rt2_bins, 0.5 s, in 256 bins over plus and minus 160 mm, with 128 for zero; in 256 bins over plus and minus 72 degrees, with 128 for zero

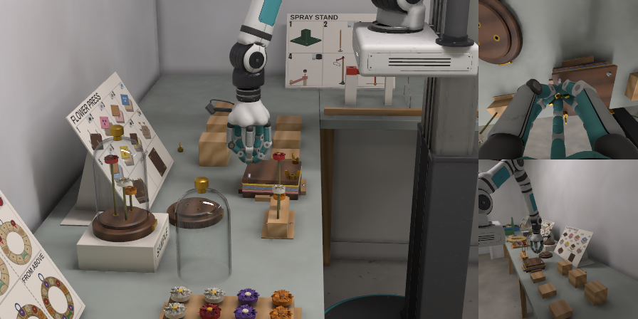R 431 276 106, 0 0 -100, -91 -42 0, 12, tips 0 -12 144, 11 -5 145, 9 11 146, -9 13 147, -12 -6 145. Base. Camera 293 1940 730, 9 -93 -35, -100 -9 -1

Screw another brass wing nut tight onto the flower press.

0 128 126 105 128 128 128 255 128 128 128 129 127 129 128 128 128 128 128 128 128 128 128 128 128 128
